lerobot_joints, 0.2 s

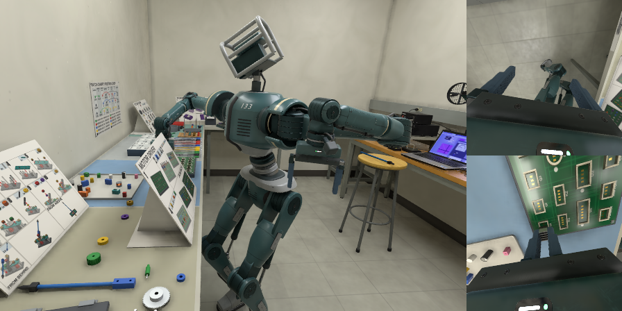R joints 41 94 -61 129 -100 73 -23, 292 -382 64, 0 0 -100, -87 49 0, 15. L joints 89 128 -69 141 -73 102 -123, 161 426 224, 0 -1 -100, 66 -75 1, 110. Torso joints 378. Base. Camera 725 825 500, -56 -78 -29, -82 57 5
{"right_j1.pos": 41.3, "right_j2.pos": 94.3, "right_j3.pos": -60.9, "right_j4.pos": 129.2, "right_j5.pos": -100.0, "right_j6.pos": 73.0, "right_j7.pos": -23.2, "right_grip.pos": 13, "left_j1.pos": 89.0, "left_j2.pos": 128.0, "left_j3.pos": -68.8, "left_j4.pos": 141.1, "left_j5.pos": -73.1, "left_j6.pos": 102.0, "left_j7.pos": -123.3, "left_grip.pos": 100, "t1.pos": 377.7, "forward.pos": 0.0, "left.pos": 0.0, "turn_left.pos": 0.0}

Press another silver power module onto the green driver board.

{"right_j1.pos": 41.0, "right_j2.pos": 94.6, "right_j3.pos": -61.2, "right_j4.pos": 129.2, "right_j5.pos": -100.1, "right_j6.pos": 72.5, "right_j7.pos": -23.4, "right_grip.pos": 7, "left_j1.pos": 89.0, "left_j2.pos": 128.0, "left_j3.pos": -68.8, "left_j4.pos": 141.2, "left_j5.pos": -73.1, "left_j6.pos": 101.9, "left_j7.pos": -123.3, "left_grip.pos": 100, "t1.pos": 377.7, "forward.pos": -0.1, "left.pos": 0.0, "turn_left.pos": 0.0}
